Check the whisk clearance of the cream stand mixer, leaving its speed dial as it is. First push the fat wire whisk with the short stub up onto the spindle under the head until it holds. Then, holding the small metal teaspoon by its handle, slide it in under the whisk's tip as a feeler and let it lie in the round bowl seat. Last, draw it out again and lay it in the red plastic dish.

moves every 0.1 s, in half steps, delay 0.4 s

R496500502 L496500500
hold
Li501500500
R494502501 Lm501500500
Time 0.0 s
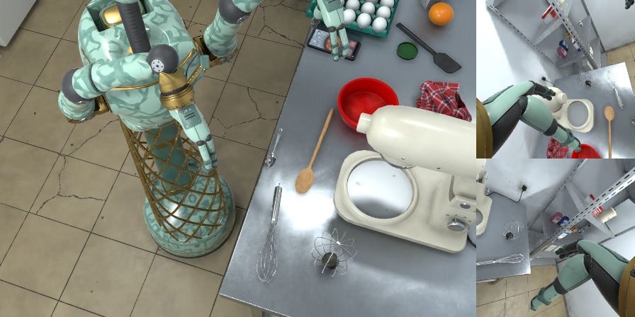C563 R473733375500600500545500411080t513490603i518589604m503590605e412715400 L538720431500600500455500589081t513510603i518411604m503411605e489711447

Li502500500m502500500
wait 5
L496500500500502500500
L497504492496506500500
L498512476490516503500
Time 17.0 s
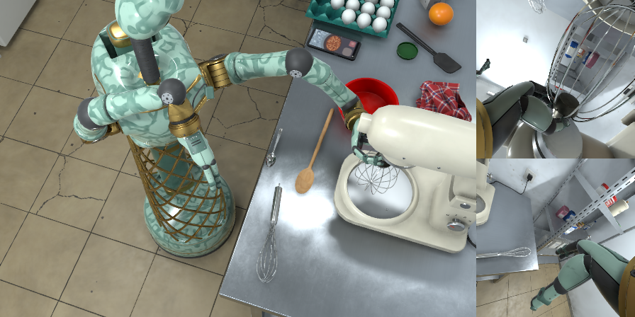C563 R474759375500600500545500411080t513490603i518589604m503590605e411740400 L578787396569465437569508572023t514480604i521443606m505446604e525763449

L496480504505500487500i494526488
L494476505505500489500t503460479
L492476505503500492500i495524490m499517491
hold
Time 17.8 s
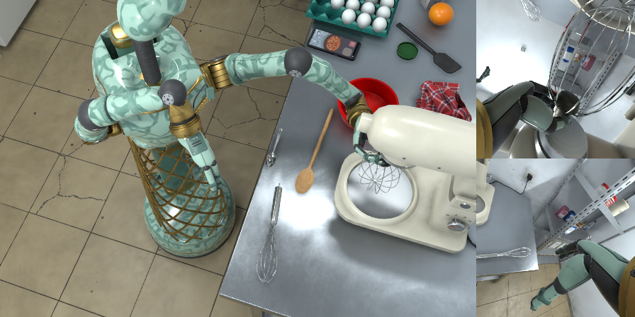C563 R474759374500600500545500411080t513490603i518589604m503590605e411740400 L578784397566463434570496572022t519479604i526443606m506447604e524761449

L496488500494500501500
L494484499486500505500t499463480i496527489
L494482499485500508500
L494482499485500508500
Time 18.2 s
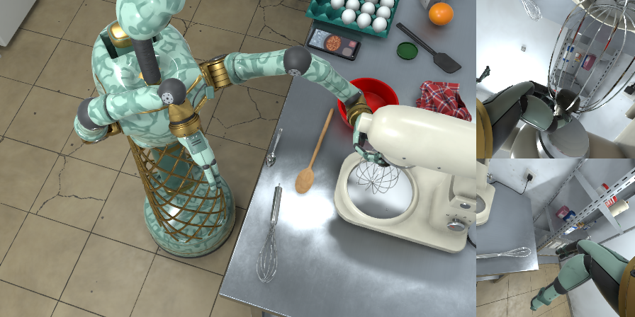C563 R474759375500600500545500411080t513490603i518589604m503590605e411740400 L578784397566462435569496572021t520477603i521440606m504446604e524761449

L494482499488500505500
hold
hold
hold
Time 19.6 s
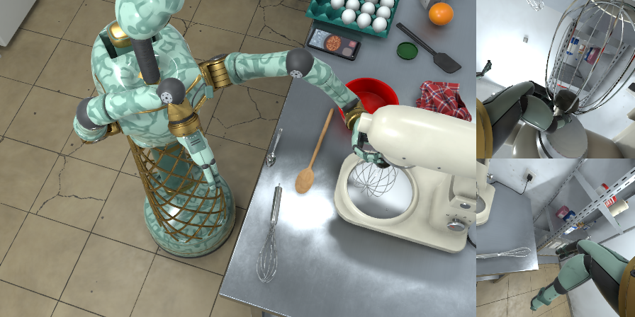C563 R473758375500600500545500411080t513490603i518589604m503590605e411740400 L578785396568459439569507572021t519477603i518441606m503446605e526764449

hold
L498502502504500498500
L498498504505500491500
L500494504507500489500
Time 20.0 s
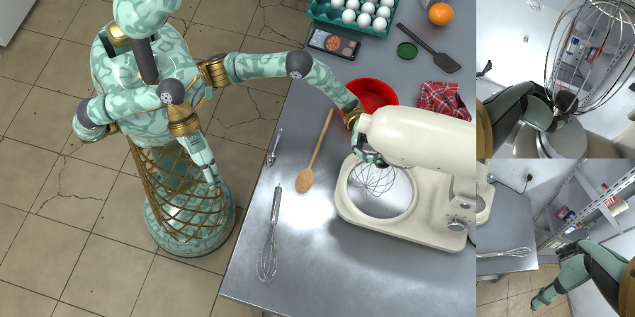C563 R473759375500600500545500411080t513490603i518589604m503590605e412741400 L578786396567459439570508571021t518477604i518441606m503446605e526765449

L500492504507500489500
L498492504
hold
hold
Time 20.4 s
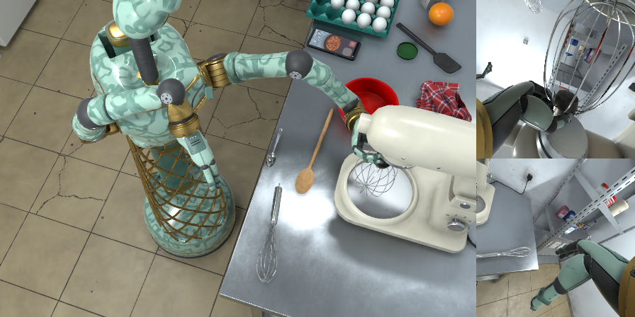C563 R473759375500600500545500411080t513490603i518589604m503590605e412741400 L578786396566457438570503571021t519477603i518441606m503446605e526765449

hold
R494500503 L496496502t499479493i500514496m501509496
L494498501t499500500i500501500m500501500
Lt500501500i500499500m500499500
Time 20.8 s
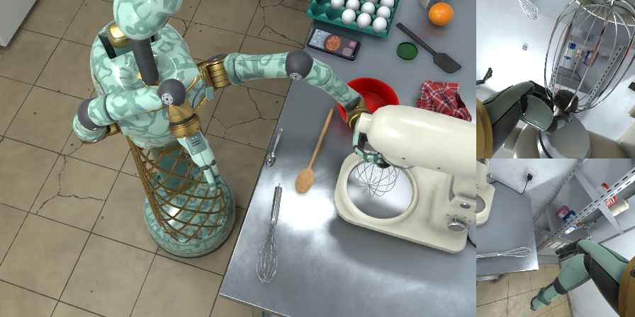C563 R473759375500600500545500411080t513490603i518589604m503590605e412741400 L578785396564457436570499571021t520477603i518441606m503447604e526765449

Lt499502500i499497500m499497500
Lt499503500i499497500m499496500
Lt498508500i500493499m500491500
Lt495516500i501487499m501483500
L494498501t494513500i502491499m502486500
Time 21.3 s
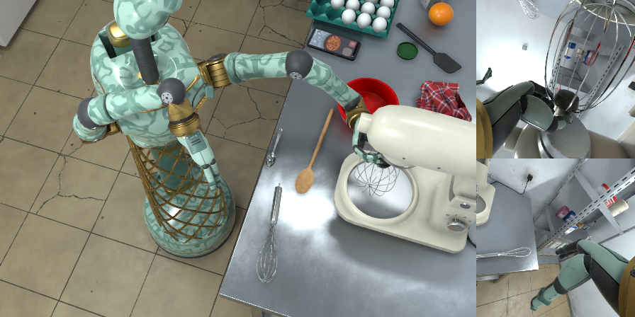C563 R473759375500600500546500411080t513490603i518589604m503590605e412740400 L578785397564457437570499572026t521479604i518438606m503445605e526765449

L490498505t495508501
L485498512
L478496520t498501500
L470496527t499500500m501499501e496486517
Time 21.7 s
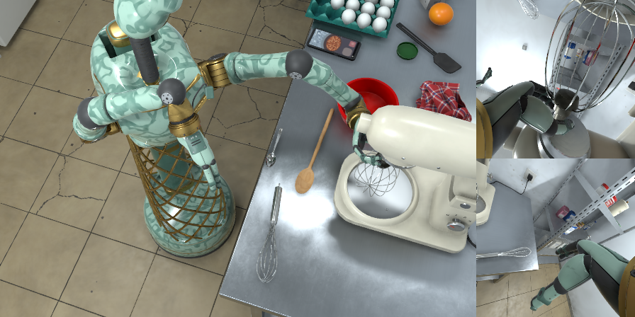C563 R473759375500600500545500411080t513490603i518589604m503590605e412741400 L578785396564457437570499572050t516492604i518427605m504431605e526765449

L465496538e497482532
L462496546e496480539
L457496554e494480545
L457496556e492484541
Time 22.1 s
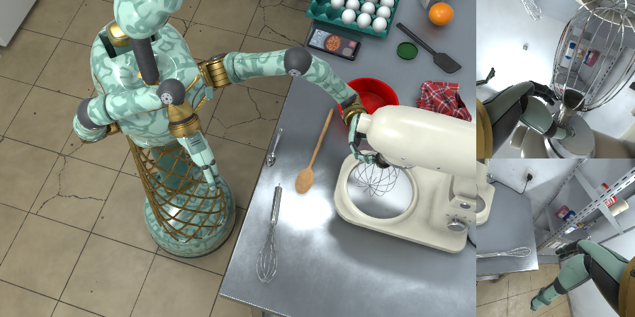C563 R473759375500600500545500411080t513490603i518589604m503590605e412741400 L574785400564457437570499572055t513494604i519427605m505428605e524761451

L466496546
L477496530
L487498515
L494500505
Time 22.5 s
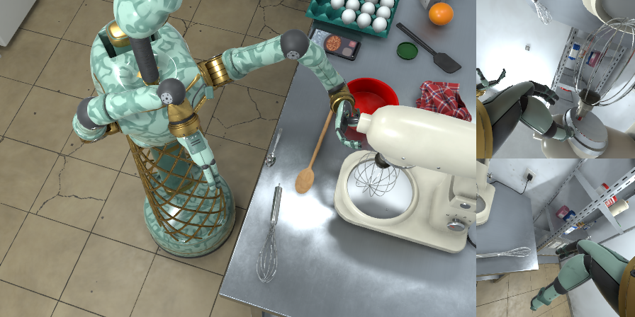C563 R473759375500600500545500411080t513490603i518589604m503590605e412740400 L567784410565457437570499572055t513494604i519427605m505427606e523757458

hold
hold
hold
Lt500502500i500498500m500504499
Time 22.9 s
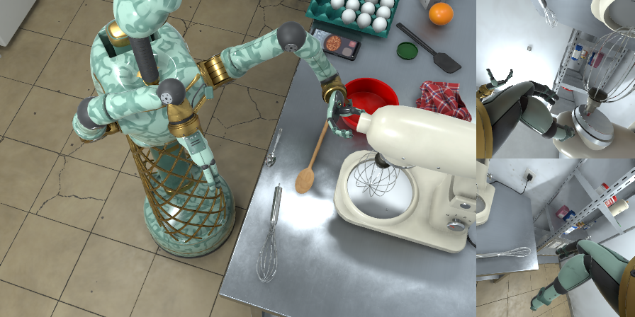C563 R473759375500600500545500411080t513490603i518589604m503590605e412741400 L564784416564457437570499572055t513494604i519427605m505427606e521755462

Lt500507501i498493501m499516491
Lt500512500i495487500m499533475
Lt500514499i495487499m500531462
Li495492498m501519466
Lm501506480
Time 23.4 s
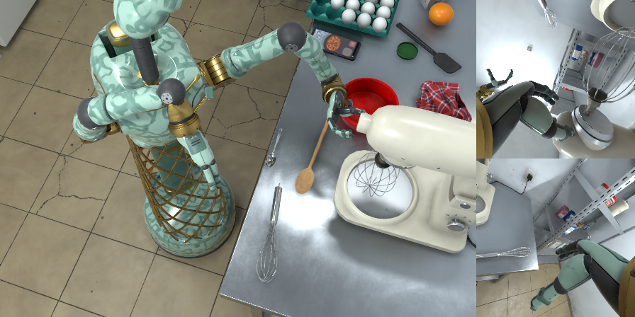C563 R473759375500600500545500411080t513490603i518589604m503590605e412741400 L564784416564457437570499572055t513495605i519426605m505429605e521755462

hold
Lm500501498
L494500501t500494501i500504501
L488504497504506502500t500489498i500510499m500500499
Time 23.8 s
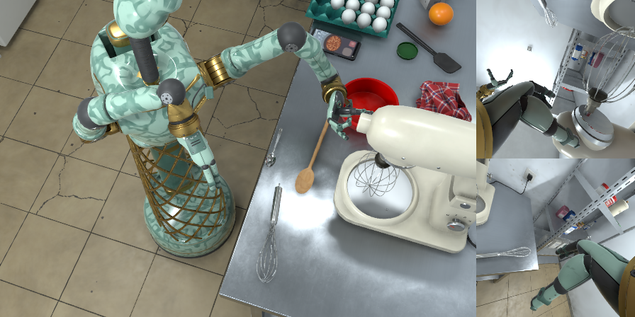C563 R473759375500600500545500411080t513490603i518589604m503590605e412741400 L564784415564457437570499572059t513509604i514412604m505463567e521755462

L477508494511512507500t500486492i500511496
L463516488517520512500t500487488i500514488
L448524481524530516500t500489488i500511488
L440530480530534517500t500489493i500510491e490490481
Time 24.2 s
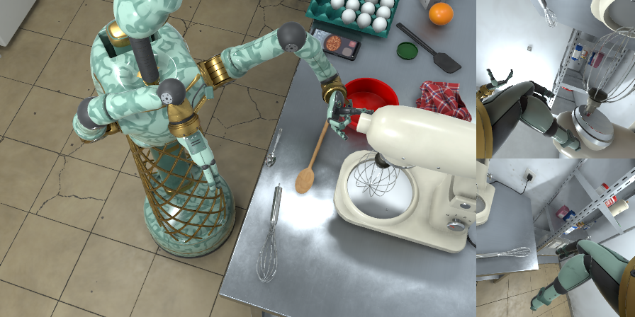C563 R473759375500600500545500411080t513490603i518589604m503590605e412741400 L563784415564457436570499571056t513507604i513414605m505464563e521755461

L436532482534534519500t501489496i501509496e487488491
L437536488536534519500t500491499i501509499e486488485
L435538496538534516500t500493499i500503499
L438540502540532516500t500492498i501508497m500500498
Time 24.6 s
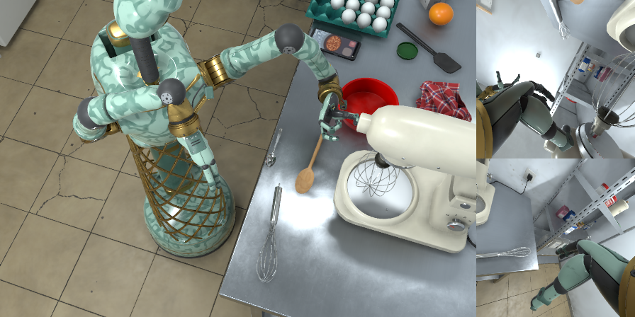C563 R473759375500600500545500411080t513490603i518589604m503590605e412741400 L554789411555474420582497557031t514491593i513431593m505463562e519752457

L440540506542530516500t500499500i500505500m500501500
L443540512544528514500t500502500i500504501m500500501
L444542520545528512500t501501501i500502502m500500501
L448542525545526510500t501498500e488498475
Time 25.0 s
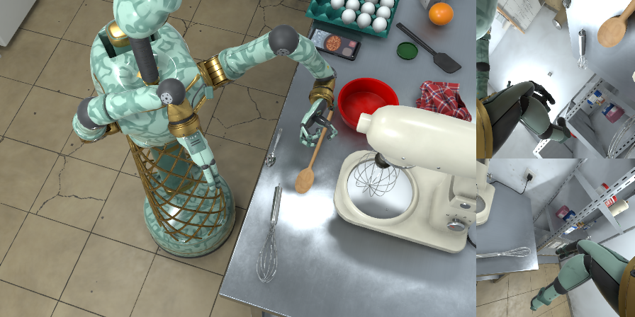C563 R473759375500600500545500411080t513490603i518589604m503590605e412741400 L540798409534504406594496534017t514480591i514439591m505463562e515749452

L455540529547524507500t501496499i501506498m500500499e488498481
L459540534547524505500t501486494i503514493m500500498
L463540536549524503500t500499500i500499500m500499500
L470538539548522501500m500500501
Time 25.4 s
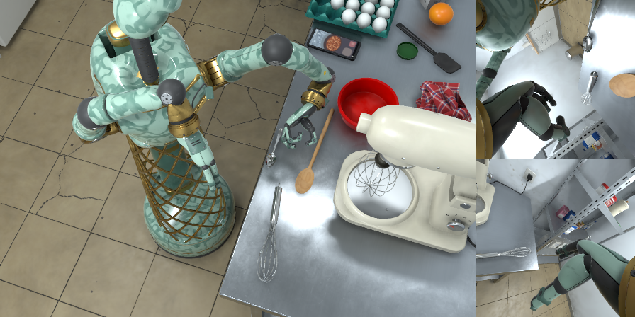C563 R473759375500600500545500411080t513490603i518589604m503590605e412741400 L527809412513539409599498513013t514479591i514444592m505464563e511748445

L474534543548520497500
L480530546550520495500
L487528548550520493500
L495524547547518491500e477530448
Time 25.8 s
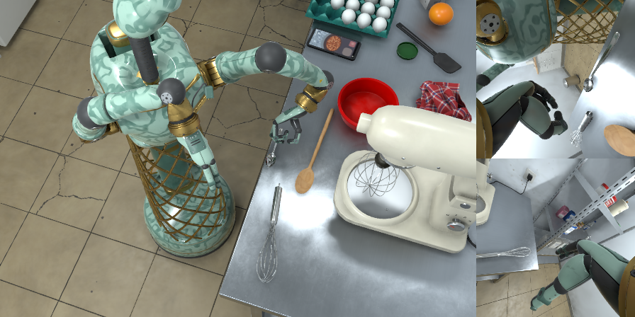C563 R473759375500600500545500411080t513490603i518589604m503590605e412741400 L519819420496569428600500495002t515472588i516451589m505463561e507749437

L498520542541516490500e479532452
L499514532531512491500
L498510522520508494500
L497504510510504497500
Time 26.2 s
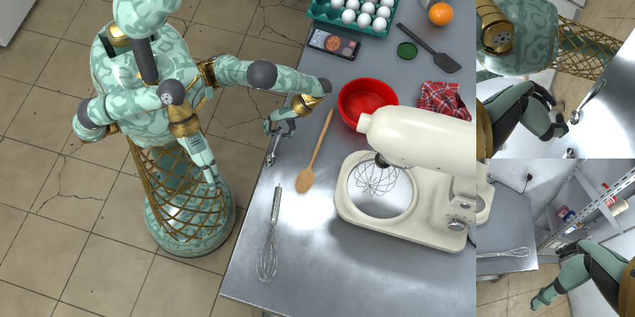C563 R473759375500600500545500411080t513490603i518589604m503590605e412741400 L516826431491590458598500480010t515476590i515444591m505464563e502753427

hold
hold
hold
hold
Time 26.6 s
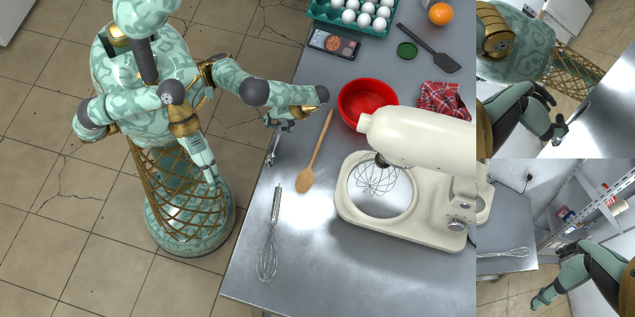C563 R473759375500600500545500411080t513490603i518589604m503590605e412740400 L516829438494597477596500473010t515476590i515444591m505464563e499756423

hold
L498502502
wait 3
L498508500
L498520500
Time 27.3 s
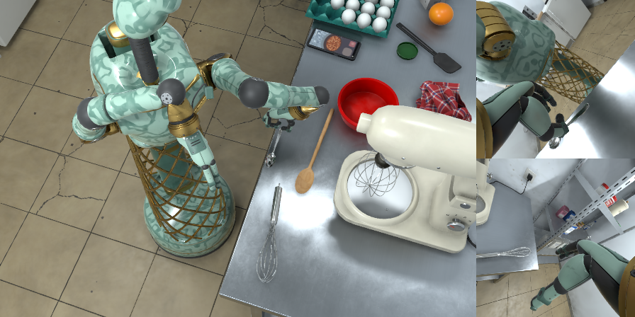C563 R473759375500600500545500411080t513490603i518589604m503590605e412740400 L516830438494598479596500472010t515476590i515444591m505464563e499757423

L498532500
L498540502500502500500
L498536502
L498528502
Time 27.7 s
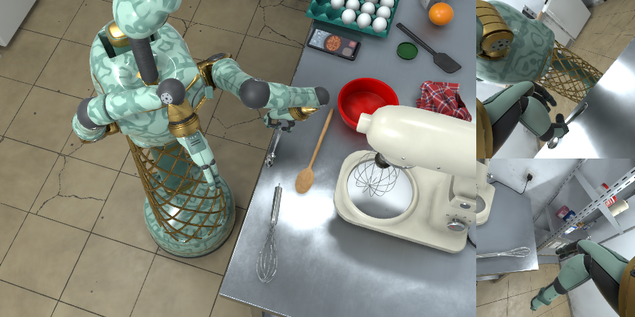C563 R473759375500600500545500411080t513490603i518589604m503590605e412740400 L516832438494598479596500472010t515476590i515444591m505464563e500758422

L498520502
L496514500
L496510500
L498506500
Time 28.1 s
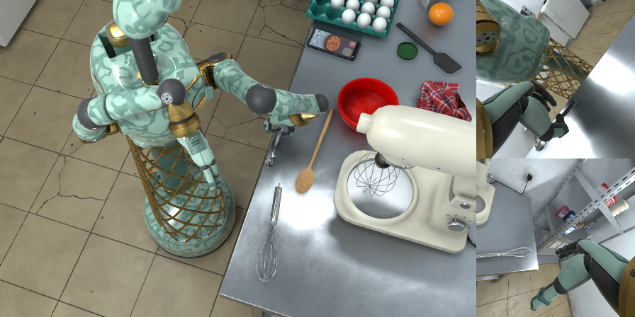C563 R473759375500600500545500411080t513490603i518589604m503590605e412740400 L517840438493598479596500471010t515476590i515444591m505464563e504762421

L498504500
hold
L496500502
hold
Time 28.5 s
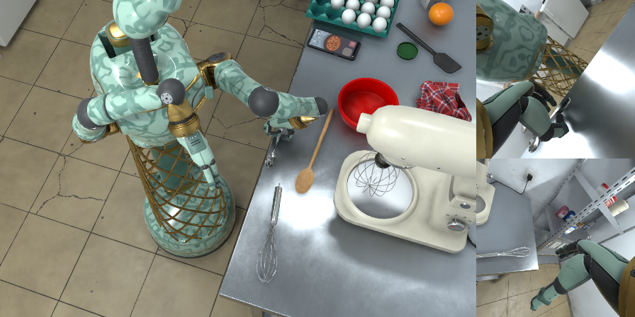C563 R473759375500600500545500411080t513490603i518589604m503590605e412740400 L517842438494598479596500471010t515476590i515444591m505464563e505764421

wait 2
L498500500t500495500i500504500
L500500500
Li500505500
Li500505500
hold
Lt500503500i501504500
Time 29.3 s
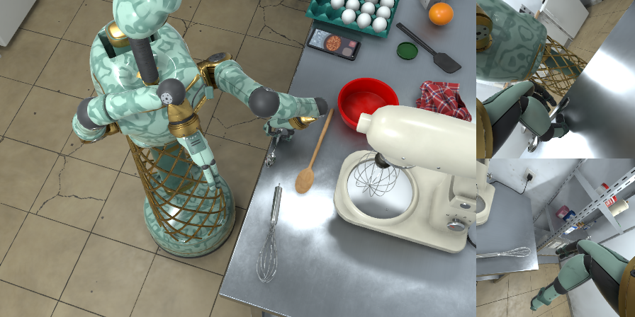C563 R473759375500600500545500411080t513490603i518589604m503590605e412740400 L517843438494598479596500471007t515474590i515446591m505464563e505764421

Lt500504500i501504500
Li501504500
Li500504500
Lt500499500i499500500
